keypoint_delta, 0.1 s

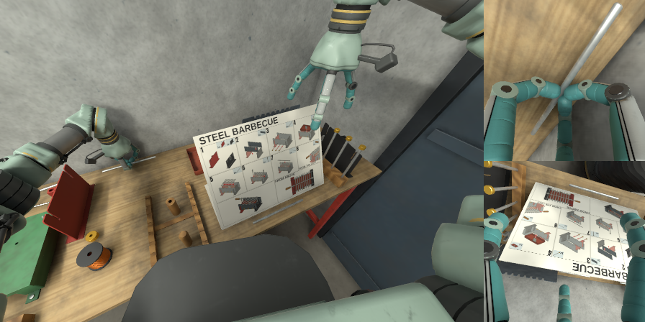R 187 203 382, 0 100 0, -99 0 -16, 142, tips 0 -82 147, 71 41 147, -71 41 147. L -467 512 479, -8 99 15, -99 -9 8, 4, tips 0 8 133, 12 -7 133, -7 -3 133. Base. Camera 1351, 0 72 69, 100 0 0

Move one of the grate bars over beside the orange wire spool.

R500500499501500501501500501 L503457476504500501495499501t500490493i486508490m513507489 B500500500
